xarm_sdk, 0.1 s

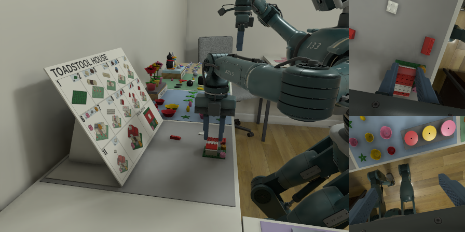R 328 -208 258, 0 0 -100, 0 -100 0, 110. L 392 224 40, -1 0 -100, -100 2 1, 31. Base. Camera 368 942 363, 18 -92 -35, -98 -20 1
right.set_servo_cartesian([327.8, -208.4, 258.1, -179.9, -0.1, 0.0])
right.set_gripper_position(850)
left.set_servo_cartesian([392.3, 223.5, 40.2, 179.6, 0.3, -91.2])
left.set_gripper_position(239)
base.move(0.0, 0.0, 0.0)

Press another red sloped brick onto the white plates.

right.set_servo_cartesian([329.3, -207.9, 257.5, -180.0, 0.0, 0.0])
left.set_servo_cartesian([392.4, 224.0, 26.1, 179.5, 0.3, -91.2])
left.set_gripper_position(7)
base.move(0.2, 0.1, 0.0)
